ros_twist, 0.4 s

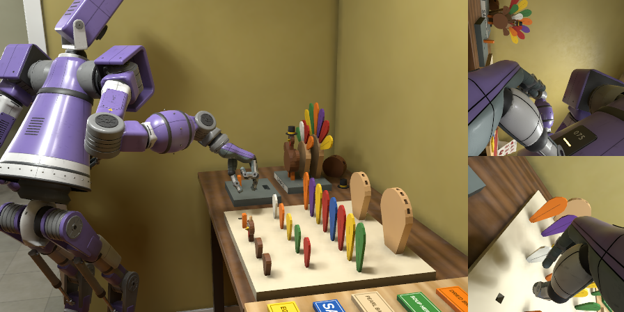R 47 -589 119, -25 -24 -94, 51 -86 8, 13, tips 15 27 124, 15 67 126, 7 43 74, -10 40 66. L 104 34 178, -57 -44 70, -57 82 4, 96, tips 15 12 123, 21 -106 124, 4 -106 125, -13 -107 122. Base. Camera -1215 -1027 583, 90 34 -27, 35 -94 -3

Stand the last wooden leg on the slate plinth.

right_twist: {linear: {x: -0.148, y: -0.033, z: -0.042}, angular: {x: -0.03, y: 0.07, z: 0.02}}
right_gripper: {position: 0.013}
right_thumb: {thumb_x: 0.000, thumb_y: 0.000, thumb_z: 0.000}
right_index: {index_x: 0.000, index_y: 0.000, index_z: 0.000}
right_middle: {middle_x: 0.000, middle_y: 0.000, middle_z: 0.000}
right_ring: {ring_x: 0.000, ring_y: 0.000, ring_z: 0.000}
left_twist: {linear: {x: 0.000, y: 0.000, z: 0.000}, angular: {x: 0.00, y: 0.00, z: 0.00}}
left_gripper: {position: 0.096}
left_thumb: {thumb_x: 0.000, thumb_y: 0.000, thumb_z: 0.000}
left_index: {index_x: 0.000, index_y: 0.000, index_z: 0.000}
left_middle: {middle_x: 0.000, middle_y: 0.000, middle_z: 0.000}
left_ring: {ring_x: 0.000, ring_y: 0.000, ring_z: 0.000}
cmd_vel: {linear: {x: 0.000, y: 0.000}, angular: {z: 0.000}}
